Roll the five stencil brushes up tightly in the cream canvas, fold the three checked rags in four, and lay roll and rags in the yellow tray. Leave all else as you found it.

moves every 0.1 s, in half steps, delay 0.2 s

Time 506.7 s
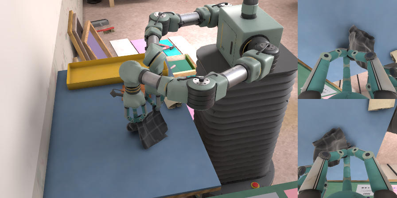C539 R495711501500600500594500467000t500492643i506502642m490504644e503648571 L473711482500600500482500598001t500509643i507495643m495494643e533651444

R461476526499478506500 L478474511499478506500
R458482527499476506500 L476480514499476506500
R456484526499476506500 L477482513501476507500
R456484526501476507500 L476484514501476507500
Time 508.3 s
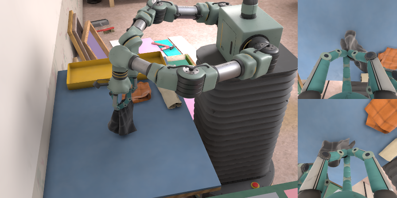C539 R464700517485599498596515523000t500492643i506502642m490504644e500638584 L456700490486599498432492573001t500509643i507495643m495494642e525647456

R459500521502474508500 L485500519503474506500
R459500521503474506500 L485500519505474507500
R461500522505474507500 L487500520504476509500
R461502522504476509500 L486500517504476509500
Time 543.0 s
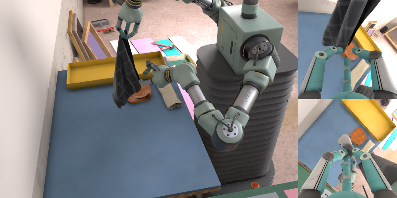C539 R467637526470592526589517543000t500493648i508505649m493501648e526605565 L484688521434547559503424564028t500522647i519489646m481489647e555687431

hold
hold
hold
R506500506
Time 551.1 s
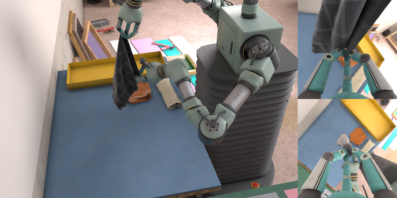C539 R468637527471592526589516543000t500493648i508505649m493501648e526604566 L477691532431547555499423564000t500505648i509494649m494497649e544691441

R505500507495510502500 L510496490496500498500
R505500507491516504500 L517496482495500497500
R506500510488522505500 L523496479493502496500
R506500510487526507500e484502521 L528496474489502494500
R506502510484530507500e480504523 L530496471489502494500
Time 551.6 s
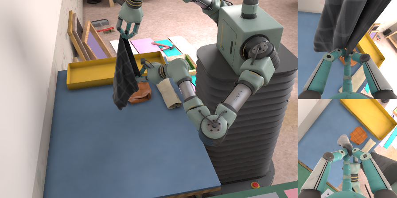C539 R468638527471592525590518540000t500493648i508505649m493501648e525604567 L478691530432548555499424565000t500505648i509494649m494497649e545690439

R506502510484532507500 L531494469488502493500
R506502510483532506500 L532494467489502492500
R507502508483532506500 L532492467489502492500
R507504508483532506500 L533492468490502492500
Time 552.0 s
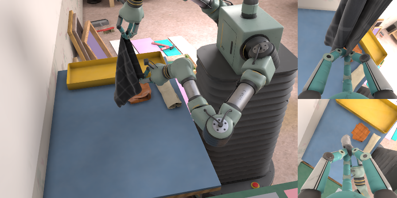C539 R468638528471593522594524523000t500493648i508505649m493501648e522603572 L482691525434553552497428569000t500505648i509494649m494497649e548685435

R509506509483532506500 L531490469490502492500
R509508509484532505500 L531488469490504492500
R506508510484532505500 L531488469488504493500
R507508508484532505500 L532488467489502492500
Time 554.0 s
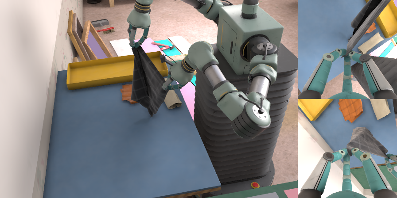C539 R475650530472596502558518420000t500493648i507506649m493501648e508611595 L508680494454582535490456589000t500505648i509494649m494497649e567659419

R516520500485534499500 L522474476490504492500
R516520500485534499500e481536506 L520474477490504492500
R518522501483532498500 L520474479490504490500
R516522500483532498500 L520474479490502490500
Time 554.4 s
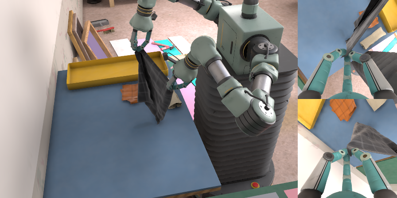C539 R477654529473596499540510409000t500493648i507506649m493501648e505615598 L512676489459586531490462592000t500505648i509494649m494497649e570655418

R517522498485532499500 L520472481490502492500
R520522497486534497500 L518472480490504492500
R521524495486534497500 L519472478490504492500
R521524495484532496500 L518472480491504491500
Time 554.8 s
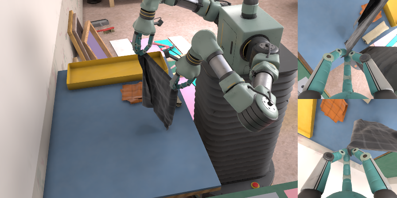C539 R479658529474596495523501403000t500493648i507505649m493501648e502621599 L515672485464589527490467594000t500505648i509494649m494497649e571651418

R518522496486528497500 L516474484490502492500
R515518497488524498500 L513478489492502493500m524514482
R513512498492520498500 L511482492494502494500
R510508499494514499500 L510486494
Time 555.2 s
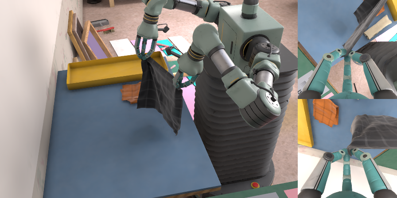C539 R483663527474596491501491400000t500493648i507505649m493501648e499627600 L518667480469593522491474596000t500506648i509494649m494497649e571647418

R507502499496508498500
L505496498498500499500
R503498504
L501496503
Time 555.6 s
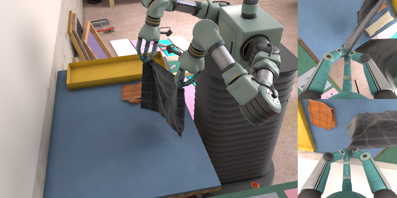C539 R484665526474596489491487401000t500493648i507505649m493501648e498630600 L520665479472594520491476597000t500506648i509494649m494497649e572645418

hold
hold
hold
R502498501
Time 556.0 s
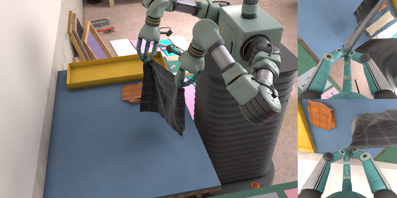C539 R485665526474596489490486401000t500493648i507505649m493501648e498630600 L520665479472594520491477597000t500506648i509494649m494497649e571644418

R500496500
hold
hold
hold
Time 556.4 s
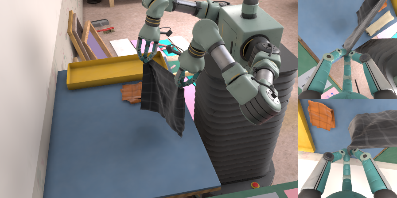C539 R485665526474596489490486401000t500493648i507505649m493501648e498630600 L520665479472594520491477597000t500506648i509494649m494497649e571644418

hold
hold
hold
hold
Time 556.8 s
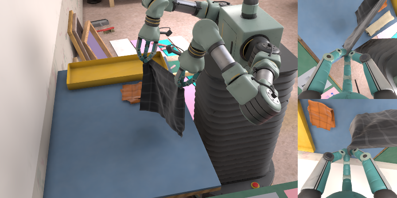C539 R484665526474596489490486401000t500493648i507505649m493501648e498630599 L520665479472594520491477597000t500506648i509494649m494497649e571644418

hold
hold
hold
hold
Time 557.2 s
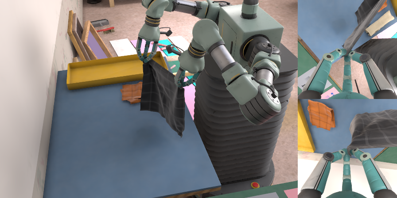C539 R484665526474596489490486401000t500493648i507505649m493501648e498630599 L520665479472594520491477597000t500506648i509494649m494497649e571644418

hold
hold
hold
hold
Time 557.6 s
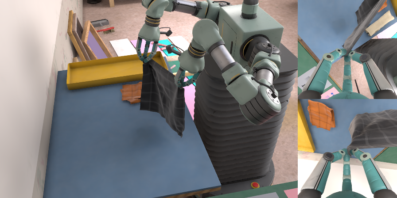C539 R484665526474596489490486401000t500493648i507505649m493501648e498630599 L520665479472594520491477597000t500506648i509494649m494497649e571644418

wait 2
R501504503497500505500 L502504501499500502500
R499512502495500509500 L501510498498500504500
R496522500493500512500 L498520495494500506500
R492528498491500516500 L495526493493498508500
R486530492492500518500 L489530487492498510500
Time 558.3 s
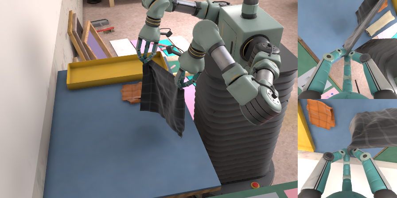C539 R484666526472595488490485402000t500493648i507505649m493501648e498631600 L520666478472594519491477597000t500506648i509494649m494497649e572645418

R479530488493500517500 L484530484492498510500
R471524482493500512500 L476524478493498508500
R466520479495498509500 L471518475494498506500
R464514478496500507500 L467512473495498504500
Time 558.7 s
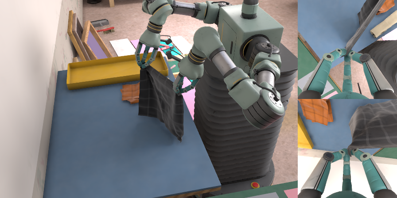C539 R482671525464592484492480402000t500493647i507505649m493501648e496636601 L518671476467593516491480598000t500506648i509494649m494497649e574648417

R465512476496500507500 L466510475493498505500
R465512476 L466510475
R465512476497500505500 L466510475493498505500
R464512478497498505500 L466512475
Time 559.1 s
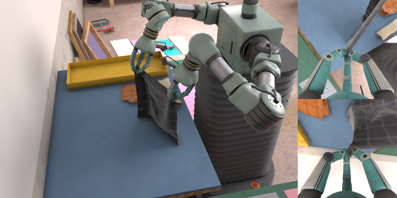C539 R475675520459589481493477403000t500493647i507506649m493501648e496640599 L511675471464592512491484598000t500506648i509495649m494497649e575650416

R465516476497498505500 L466514475494498506500
R466520479 L470520476495500504500
R469524481496500503500 L471526477495500504500
R473528483 L475528479
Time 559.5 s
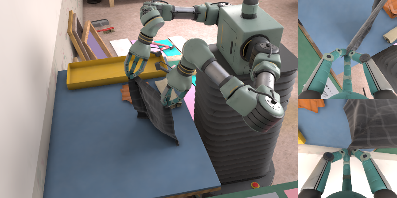C539 R469678515456588480495475403000t500493647i507506649m493501648e496643595 L505678466462592508490487599000t500506648i509495649m494497649e574651417

R473532483499498502500 L477530480495498504500
R475532484499498502500 L477532480
R475534484 L477534480495498504500
R475534484 L476534482
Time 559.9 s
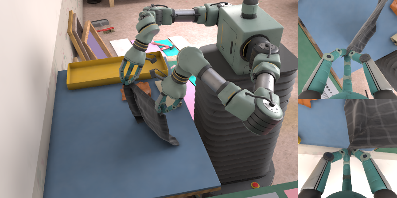C539 R464682511456587478495473404000t500493647i507506649m493501648e496648592 L500682463460591507490488599000t500506648i509495649m494497649e574653416

R475534484499500502500 L477532483498500504500
R475534484 L477532483498500504500
R476534485499498502500 L478532481497498505500
R476534485 L477532480
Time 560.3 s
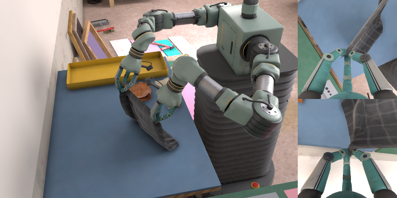C539 R458690507455587478496473404000t500493647i507506649m493501648e496653589 L495690459458591505490490599000t500506648i509495649m494497649e574656416

R474532486498498504500 L477534480496498503500
R474532486e506518476 L476534482496500503500
R474532486e508514477 L476534482495500504500
R474532486 L476532482
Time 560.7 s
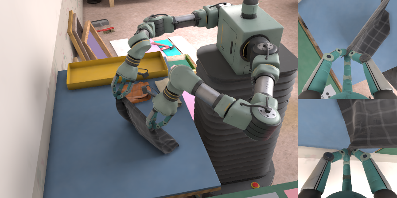C539 R454696504455586477497472404000t500493647i507506649m493501648e497658585 L491696455456590503489492599000t500506648i509495649m494497649e574659416

R475534484499498502500 L478532481498498504500
R475534484 L478532481498498504500
R475532487 L478532481
R479528488 L479528484496500503500
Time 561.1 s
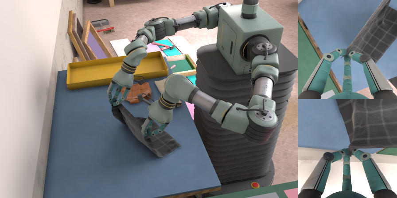C539 R449703500454586476498472404000t500493647i507506649m493501648e498660581 L486703452455589501489493599000t500506648i509495649m494497649e573662417

R482526490501500503500 L483524486496500503500
R485518494e512506479 L487516491
R489512496e510496482 L490512492498498504500
R493504501
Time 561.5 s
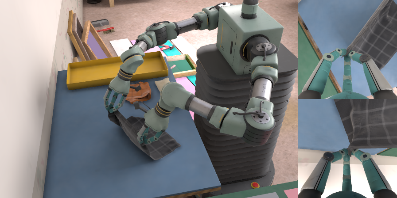C539 R445708497454585476498472404000t500493647i507506649m493501648e500664577 L482708449453588500489495599000t500506648i509495649m494497649e572665417

hold
hold
L502496501
hold
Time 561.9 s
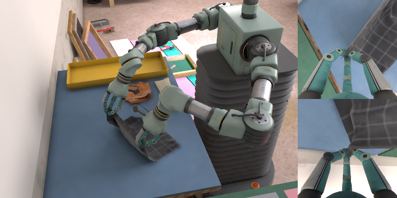C539 R443711496453585476499472404000t500493647i507506649m493501648e501663575 L480711448452588499489495599000t500506648i509495649m494497649e571666417

hold
R500496500497498501500 L500496496
R498496495496496503500 L500496488
R496498486495494504500 L499498481499500502500
R495498479495492504500 L496498475498500504500
R494498474494490506500 L495498468497498505500
R493498471493488505500 L494498465497498505500
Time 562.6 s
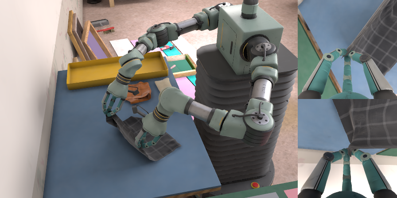C539 R443711494453584473502470405000t500493647i507506649m493501648e501664574 L480711445452588499489495599000t500506648i509495649m494497649e572666417

R493498471492488507500 L495498463497498505500
R492498468492488507500 L493496462497498505500
R492498468492488510500 L493496462497500505500
R492498468492488510500 L493496462497500505500
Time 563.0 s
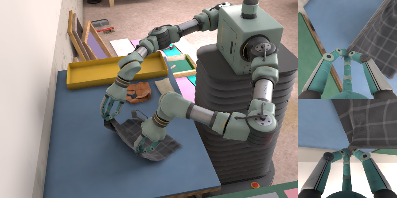C539 R441711487452581466509466406000t500493647i507506649m493501648e503666571 L478711439449586497488496599000t500506648i509495649m494497649e574666417

R494500469492490510500 L493498462497500505500
R493500471492490507500e519500469 L493498462497498505500
R494498474493490508500 L493498467497498505500
R493496480493492508500 L496496470
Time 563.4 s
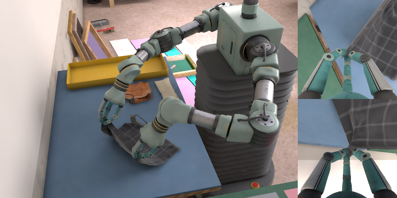C539 R440711481451577459518463409000t500493647i507506649m493501648e505668567 L476711432447584496489498599000t500506648i509495649m494497649e575667416

R496496486494494506500 L498496478498498504500
R498498492495496504500 L500494484
L500496491
R501496503 L500494496
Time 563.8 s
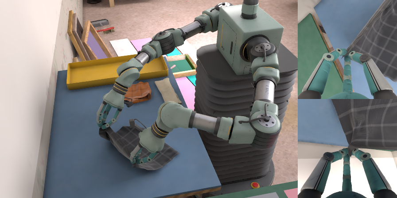C539 R439711476450574454523460411000t500493647i507506649m493501648e507668563 L475712428445583495488498599000t500506648i509495649m494497649e576667416

hold
hold
hold
hold
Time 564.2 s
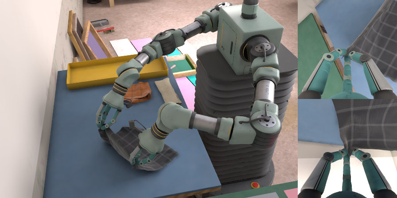C539 R438712475450573453524460412000t500493647i507506649m493501648e508668562 L475712427445583494488498599000t500506648i509495649m494497649e577667416

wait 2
R505490507 L504490505
R508482511503502499500 L505484507
R509474516504502497500 L507474513501502498500
R511466522505504496500 L508466518502502496500
R512462525505504496500 L511460522504502497500
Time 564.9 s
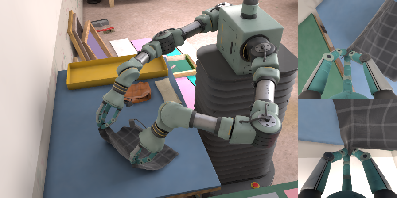C539 R438710476450573454524460411000t500493648i507506649m493501648e507667562 L475710427445583494488498599000t500506648i509495649m494497649e577667416

R512456527505506496500 L512456525504500497500
R515456527505506496500 L513456523504500497500
R515454527505506496500 L512454525505500496500
R513454526505506496500 L512454525503502495500
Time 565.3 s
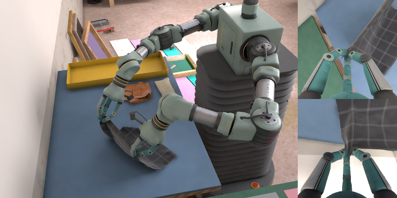C539 R440704479450576457520462410000t500493647i507506649m493501648e505663566 L477704431446584496488497599000t500506648i509495649m494497649e576664416

R513454526505506496500 L512454525503502495500
R512454527505506496500 L512454525
R513454526505506496500 L512454525504500497500
R513456526505506496500 L512454525504500497500
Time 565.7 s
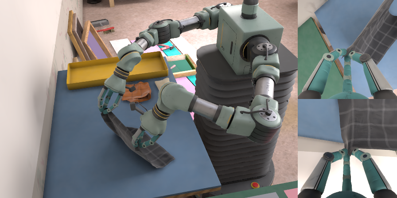C539 R442696483451578461515464408000t500493647i507506649m493501648e503657569 L478696435449586499489495599000t500506648i509495649m494497649e575661416

R513456526505508496500 L512456525505502496500
R513456526505508496500 L513456526
R513454526505506496500 L513454526503502495500
R515454527505506496500 L513454526
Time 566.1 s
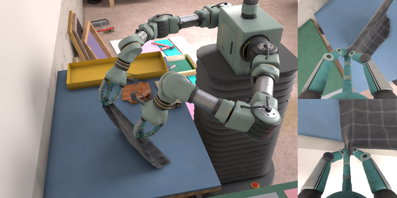C539 R444689488451581466510466406000t500493647i507506649m493501648e502651572 L480689439450587501489493599000t500506648i509495649m494497649e574658416

R515456527503506495500 L513454526505500496500
R515456527503506495500 L513456526
R515456527503506495500 L513456526504500497500
R515456527503506495500 L513456526502502496500
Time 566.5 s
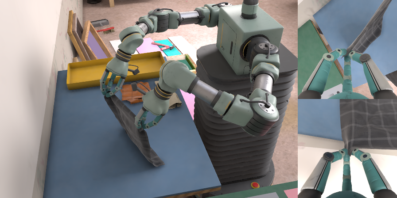C539 R446681492453583470506468405000t500493647i507506649m493501648e502645574 L482681443453588503490491599000t500506648i509495649m494497649e572655417

R515458527501506494500 L515456527503502495500
R515456527501506494500 L515456527503502495500
R515456527501506494500 L515458527503500495500
R514460524503506495500 L514462524502500496500
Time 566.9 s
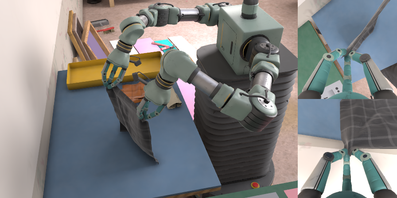C539 R448674496455585473501470405000t500493647i507506649m493501648e502639576 L485674447455589505490490599000t500506648i509494649m494497649e570651418

R514468519503506495500 L514466521502500496500
R512474516 L509472516
R509482512501502498500 L508480511
R504488509 L505488507
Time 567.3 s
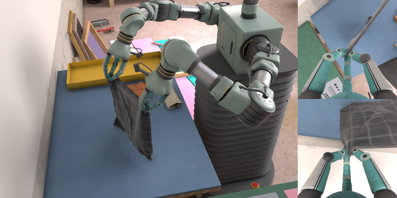C539 R451668500456587476496471404000t500493647i507506649m493501648e503634578 L487668451457590506490488599000t500506648i509494649m494497649e568647419

hold
R503496504
hold
hold
